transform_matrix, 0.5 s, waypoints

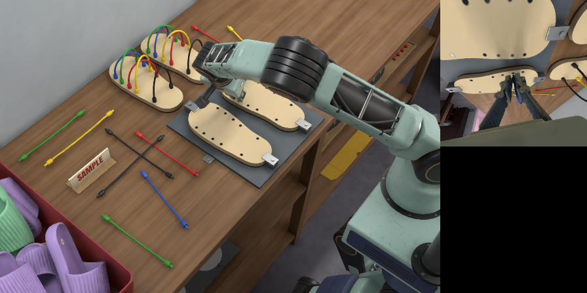R 554 -50 70, 9 -48 -87, 98 20 -1, 10. Base. Camera -46 761 1191, 38 -46 -80, -77 -63 0
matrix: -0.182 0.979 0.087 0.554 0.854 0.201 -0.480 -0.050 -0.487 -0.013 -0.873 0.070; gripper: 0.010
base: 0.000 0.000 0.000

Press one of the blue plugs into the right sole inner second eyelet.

matrix: -0.182 0.979 0.088 0.554 0.854 0.202 -0.479 -0.049 -0.487 -0.012 -0.873 0.059; gripper: 0.000
